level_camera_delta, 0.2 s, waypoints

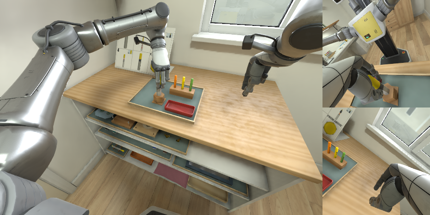R 282 234 347, 0 100 0, 39 0 92, 10, tips 15 31 134, 17 69 135, 7 47 80, -11 43 71. L -12 304 495, 0 100 0, -25 0 97, 22, tips 15 -32 134, 26 -70 135, 7 -69 135, -11 -43 71. Base. Camera 416, 0 68 74, 100 0 0

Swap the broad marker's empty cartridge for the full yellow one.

R500500500500500500501t500500500i500501500m499500500r500500500 L500500499500498500493t501496500i500504500m500505500r500500499 B500500500
